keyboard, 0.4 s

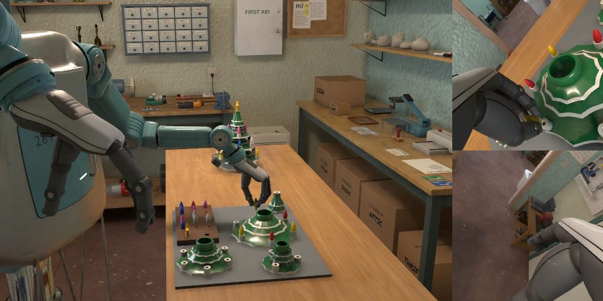R -146 207 487, 0 100 0, 96 0 -28, 96, tips 15 -12 123, 21 106 124, 4 106 125. L 80 550 1348, -1 100 0, -99 0 17, 4, tips 15 -37 124, 24 -55 125, 6 -57 125. Base. Camera 619, 0 28 96, 100 2 0

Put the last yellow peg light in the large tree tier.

L> d5 f4 w1 x4
